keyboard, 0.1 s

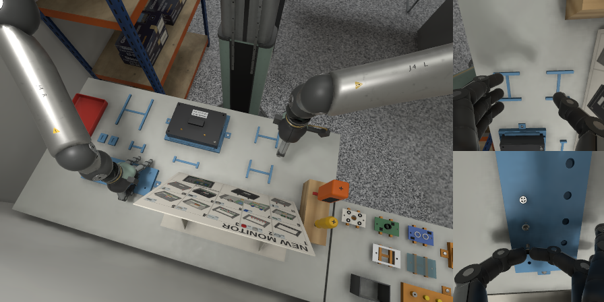R -332 759 159, 1 100 0, 26 0 97, 3, tips 0 -12 129, 23 92 138, 0 9 131, -23 92 138. L 171 660 276, 1 100 1, -37 1 -93, 69, tips 0 44 145, 23 -43 147, 0 -43 147, -23 -43 147. Base. Camera 789, -2 94 35, 100 2 0

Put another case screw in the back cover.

R> r5 x2 index 0 -2 2
